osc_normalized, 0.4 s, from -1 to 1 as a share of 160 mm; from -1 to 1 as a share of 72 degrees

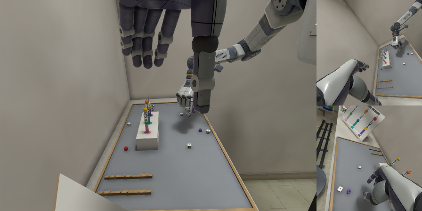R 375 -270 107, -6 6 -100, 63 78 1, 13, tips 15 27 124, 16 67 126, 6 43 74, -10 40 66, -21 39 59. L 479 151 363, 11 -23 -97, -40 88 -26, 96, tips 15 12 123, 21 -106 124, 4 -106 125, -13 -107 122, -28 -104 102. Base. Camera 493 349 408, 3 -92 -39, -100 -1 -7

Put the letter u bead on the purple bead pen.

[-0.347, 0.136, -0.220, -0.004, 0.000, 0.175, 0.71, 0.000, 0.000, 0.000, 0.000, 0.000, 0.000, 0.000, 0.000, 0.000, 0.000, 0.000, 0.000, 0.000, 0.000, 0.000, 0.000, 0.000, 0.000, 0.000, 0.000, 0.000, -1.00, 0.000, 0.000, 0.000, 0.000, 0.000, 0.000, 0.000, 0.000, 0.000, 0.000, 0.000, 0.000, 0.000, 0.000, 0.000, 0.000, 0.000, 0.000]
